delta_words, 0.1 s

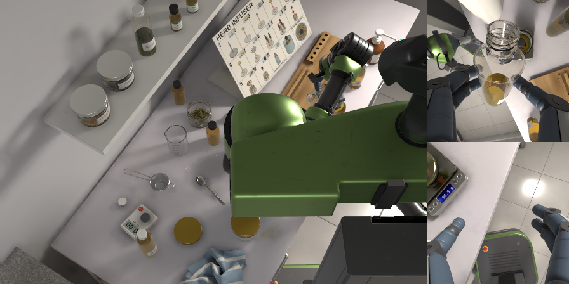R 336 1538 758, 0 90 45, 99 5 -10, 100, tips 0 -59 146, 12 58 147, -12 58 147. L 279 1337 890, -8 95 -31, -45 25 86, 41, tips 0 28 144, 12 -30 146, -12 -30 146. Base. Camera 1588, -4 87 49, 100 5 0

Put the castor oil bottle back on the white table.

R right 0 close 1t500500500i500500500m500499500 L left 56 up 10 near 27 tipnear 3 ccw 3 tipleft 3 close 15t500475491i500522494m500523494 B500500500
